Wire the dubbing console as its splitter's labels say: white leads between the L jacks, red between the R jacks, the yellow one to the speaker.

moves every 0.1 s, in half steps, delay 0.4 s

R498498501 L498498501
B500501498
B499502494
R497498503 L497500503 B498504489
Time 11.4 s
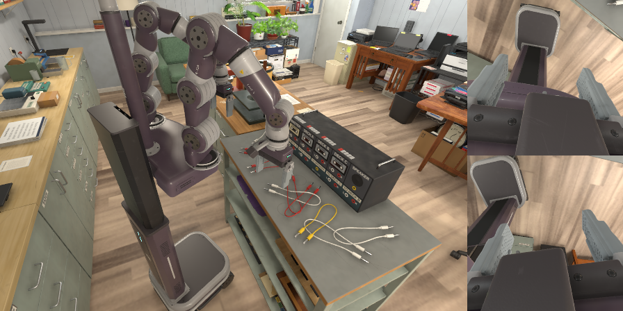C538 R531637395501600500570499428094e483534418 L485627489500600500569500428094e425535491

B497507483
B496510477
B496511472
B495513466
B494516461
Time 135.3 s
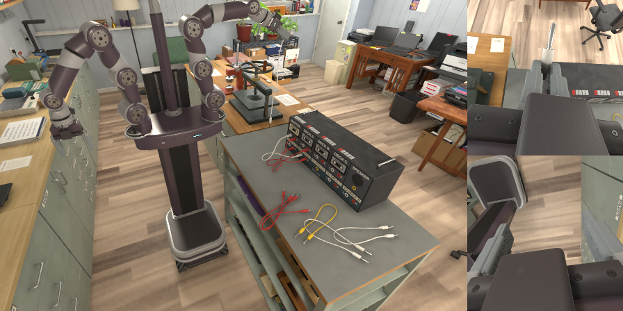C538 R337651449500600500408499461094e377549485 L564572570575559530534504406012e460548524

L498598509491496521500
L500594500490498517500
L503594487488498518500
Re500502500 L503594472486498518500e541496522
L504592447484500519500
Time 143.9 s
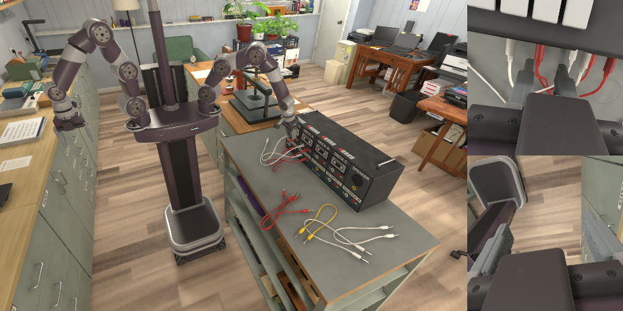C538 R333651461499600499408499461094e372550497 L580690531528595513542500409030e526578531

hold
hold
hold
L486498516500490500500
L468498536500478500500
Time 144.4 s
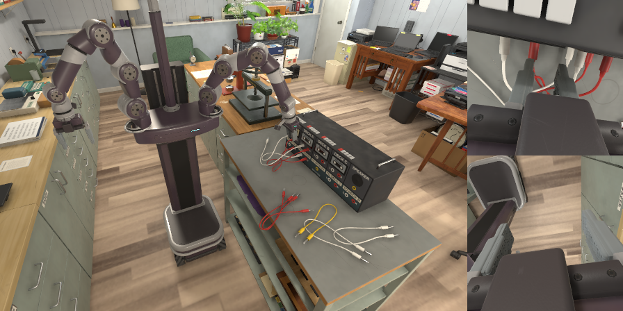C538 R333651461499600499408499461094e372549497 L580690531528595513542500409030e525578531

L449498556500468500500
L436498570499458498500
L430500577501452498500
L430502577502452499500
L432512575501452502500
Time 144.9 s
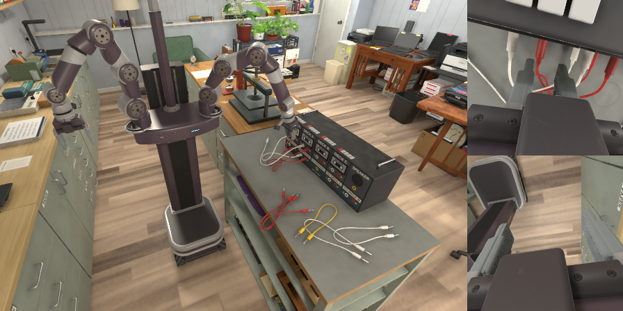C538 R333651460499600500408499461094e373549497 L576690535526595516551500414030e523576534

L436526570501452502500
L448552558502452499500
L459572547502458499500
L471570531502468499500
L485554514500480500500
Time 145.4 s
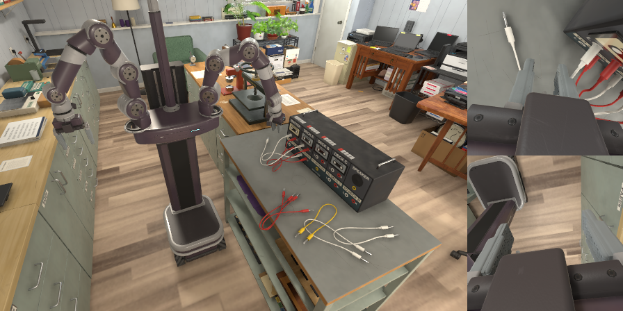C538 R333651460499600500408499461094e373549497 L558692555517595525583500444030e515576542

L493528506500490500500
L496508501
hold
hold
L505520509504500499500
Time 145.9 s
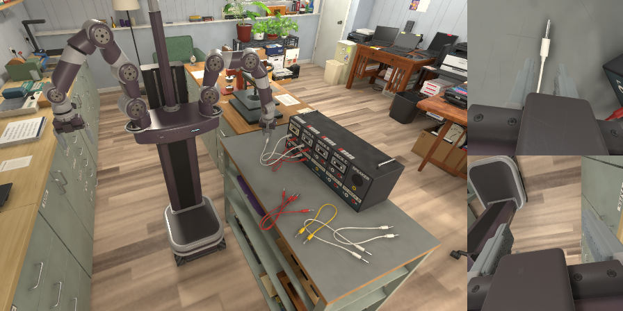C538 R333651461499600500408499461094e372549497 L550708564509595529596500471030e518589546

L509542518508500498500
L510556520508500498500
L508560514506500498500
L504546507
L501524502
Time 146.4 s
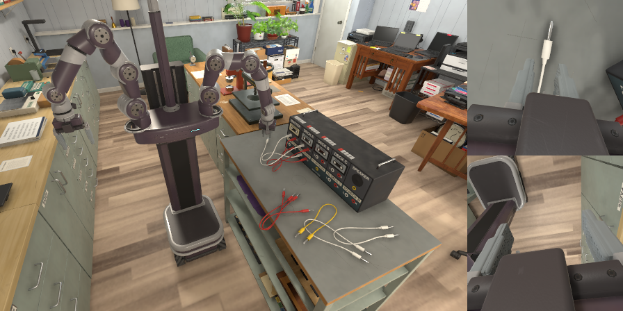C538 R333651460499600500408499461094e372549497 L550711566509595531596500472030e519594546

L500510500
hold
hold
hold
L498504501500502500471
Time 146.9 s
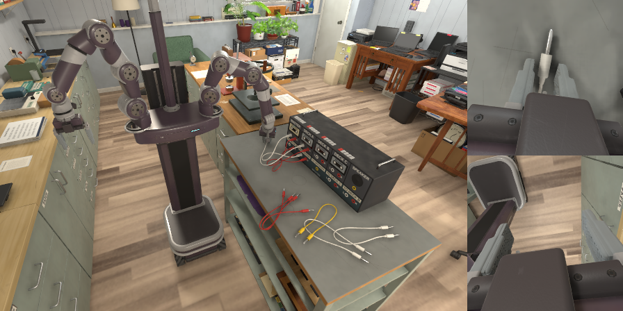C538 R333651461499600500408499461094e372549497 L552722568510593534596500472029e521604547

hold
L502504499500500500500
L502504501
L502500501
L502476501
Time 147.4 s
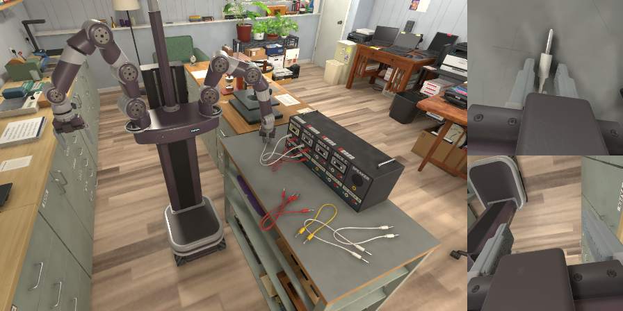C538 R333651460499600500408499461094e372549497 L551722568510593534596500471013e520604546

L502442499
Re500502500 L498406501e485414500
Re500504500 L496382501e479394500
L496370499
L498374499
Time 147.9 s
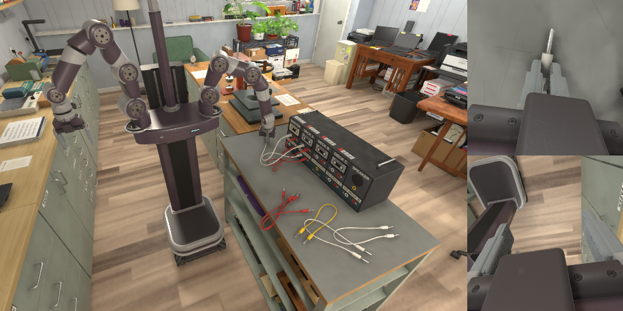C538 R333651461499600500408499461094e373549497 L552719568511593534596500471012e519598546

L498392499
L498422499
L500456500
hold
hold
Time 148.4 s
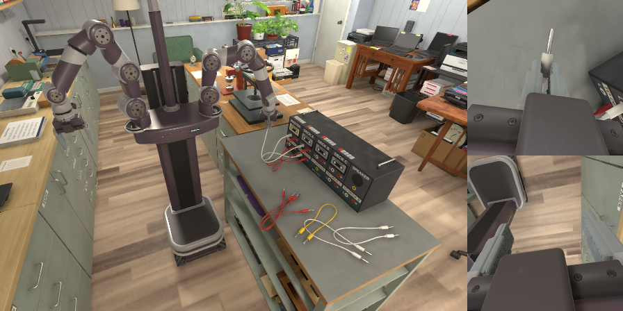C538 R333651461499600500408499461094e373550497 L552687568512593534596499471012e509572546

L500500500498500501500
hold
L500498500500500500500
hold
R500508500e498504499 L499506498e502506499
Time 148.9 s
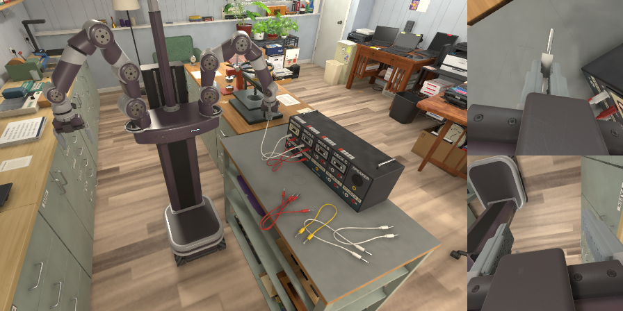C538 R333651461499600500408499461094e373550497 L552680568511593535596500471012e507568546

R500520500e498518499 L499520498e502520499
R499534498e497530497 L500534500e504532501
R499544498e495536495 L500542500e506540500
R500540500e497534497 L500540500e502538501
R500534500e500534500 L498534499e500536500
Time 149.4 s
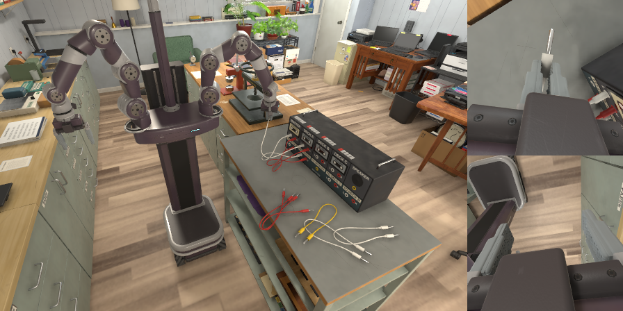C538 R333652461499600500408499461094e372551497 L552681568510593534596500471012e507570546

R498530501e501532502 L498530501e498532501
R498532501e500532500 L500530500e500532500
R500532500e500532500 L500530500e500532500
R500532500e500532500 L499530498e500532500
R500530500e500532500 L500530500e500532500
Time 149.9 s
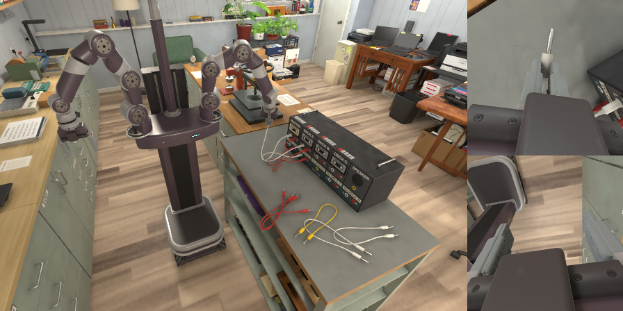C538 R333663460499600500408499461094e372561496 L552691568510593534596500471012e508580546

R499530498e500532500 L500530500e500532500
R499530498e500532500 L498530501e500532500
R500530500e500532500 L498530499e500530500
R498530501e500532500 L500530500e500532500
R498530501e501532502 L500528500e498530501
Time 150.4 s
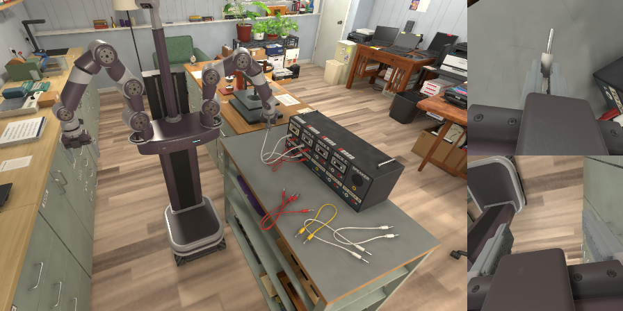C538 R333672461499600500408499461094e372569496 L552700568510593534596500471012e508589546

R500524500e503532503 L500524500e496528499
R500512500e506522507 Le494518500
L500502500
hold
hold
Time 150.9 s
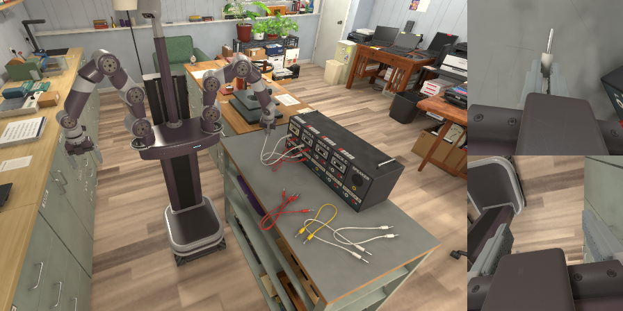C538 R333680461499600500408499461094e372578497 L552708568510593534596500471012e507597546

hold
hold
hold
Re500502500 Le485510498
Re498502501 L498500499e477516498
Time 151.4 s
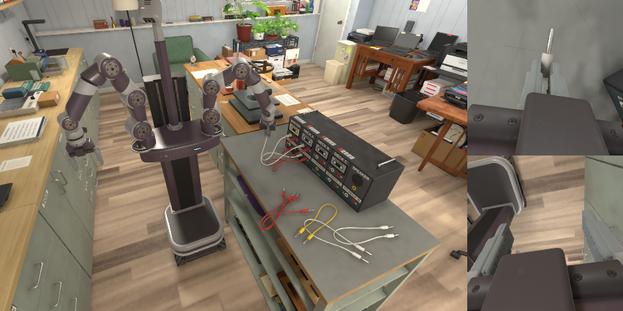C538 R333681461499600500408499461094e372579497 L552709568510593534596500471012e507598546

Re500498500 L498498499e477516498
L499490498497506497500e473502501
R499500498 L501482496492516492500e465486508
Re500500500 L500472494482526486500e458470512
L502462491474534482500
L502464493477532484500
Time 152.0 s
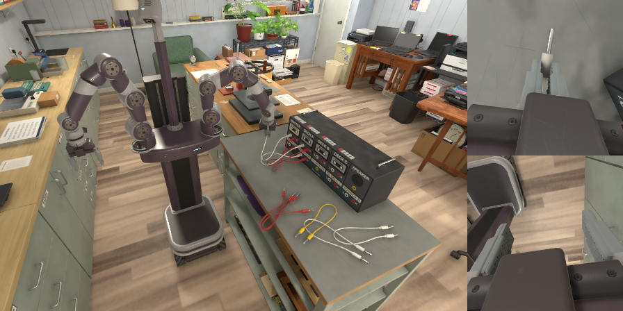C538 R333681461499600499408499461094e373579497 L552709568512593533595498470012e502601545

L503474495484524488500
Re500502500 L505480495487520491500e507468517
L503482497488518493500e497480513
Re501500502 L503480497488520493500e477500508
Re500498500 L508478490482530486500e462516504
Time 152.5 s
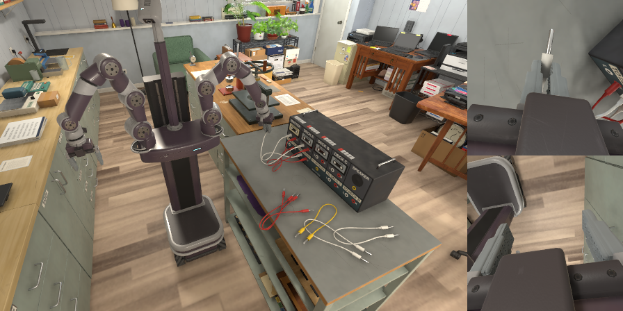C538 R333681461499600500408499461094e372579497 L552700567531594512583479449012e494590549

Re499496498 L510476483476538482500e468520511
Re498496499 L514480477477540475500e486520516
L518486476478538473500e502516522
L519486478483532469500e503512520
L518488476489524468500e504512513
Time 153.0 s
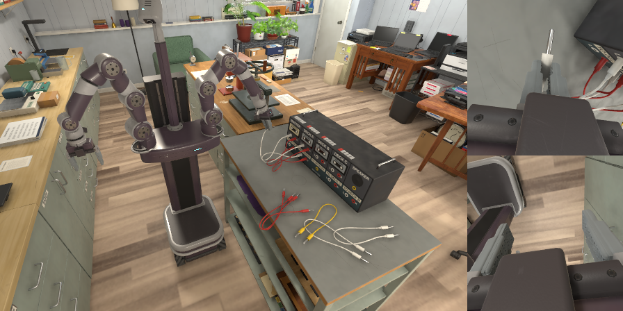C538 R333681460499600499408499461094e372579497 L553695565540591490567463435012e489590552

Re501500502 L524516458493516473500e524520512
Re500498500 L533552439493508483500e553534510
Re499496498 L539576429e565548501
Re499496498 L539584429499500496500e561558487
L528568443
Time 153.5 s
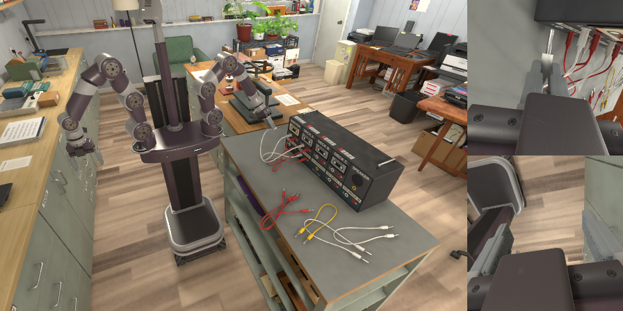C538 R333681461499600499408499461094e373579497 L558694558556576466537441428012e491595557

L517550458
L508526477
L502508491
hold
hold
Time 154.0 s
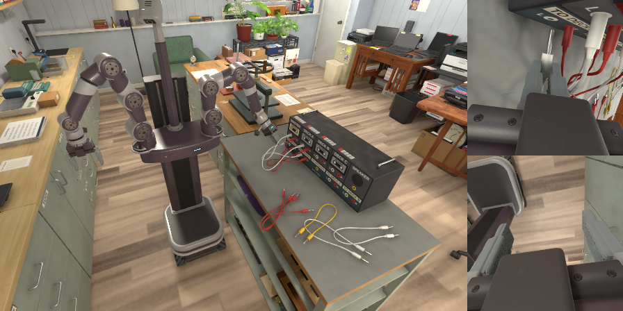C538 R333681460499600500408499461094e372579497 L567712542558573464533438429012e505608555

L508502508502502499500
L519504517
L523502516
L520500511
hold
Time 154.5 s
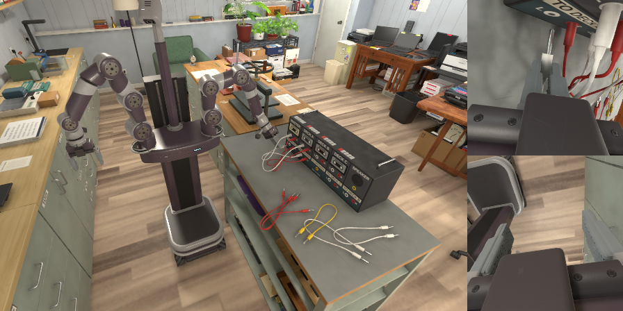C538 R333681460499600500408499461094e372579497 L568714541558573464533438428012e506609554

hold
L500498500
hold
hold
hold
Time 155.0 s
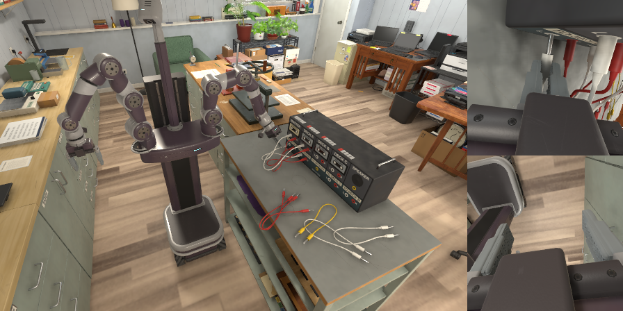C538 R333681460499600500408499461094e372579497 L572714544558573464533439428012e509610556

L510498506
L519498509
L524500512
L531500514
L533500516
L537500515
L528500513
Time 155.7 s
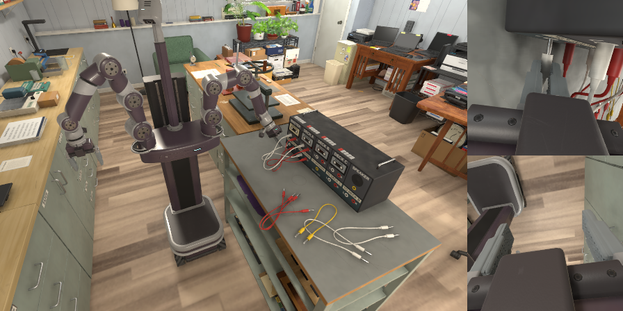C538 R332681460500600500408499461094e372579497 L574714545557573463533439428012e511611557

hold
hold
L517500508
L507500502
L495500497
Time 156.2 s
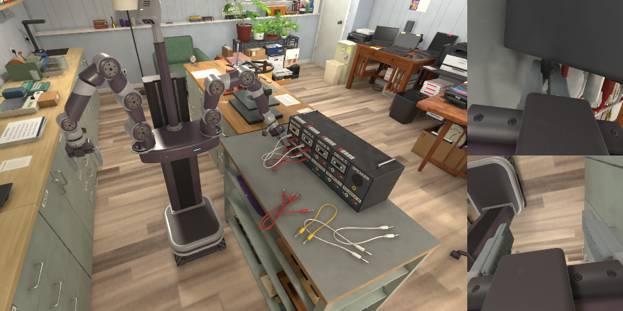C538 R332681460500600500408500461094e372579497 L577714547556574462533438428012e513612558

L493500496
hold
hold
L493500498500502500515
hold
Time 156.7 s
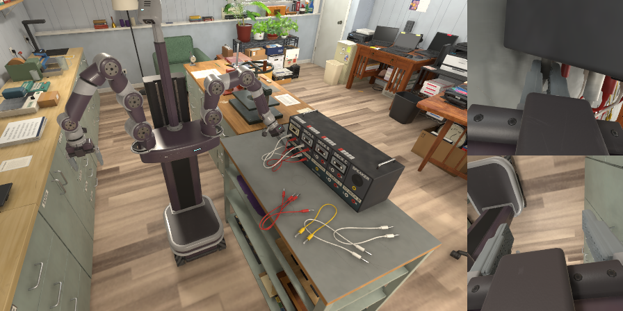C538 R333681460499600500408499461094e372579497 L577714547558573464533438428012e511611557

hold
hold
L498496501
L486480508
L470462519
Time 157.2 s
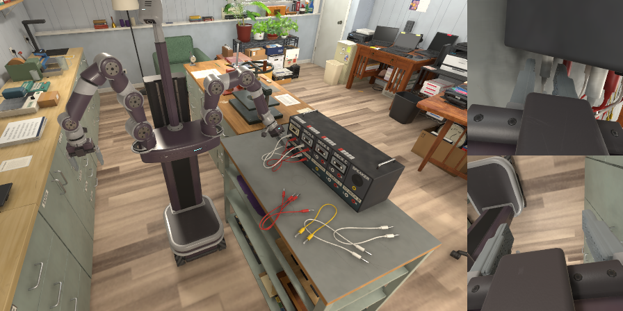C538 R333681461499600500408499461094e372579497 L577714546558573464532438428027e511611557

L456446527
L450436530
L461430525500506508500
L481428514500512516503
L512444476505518526500
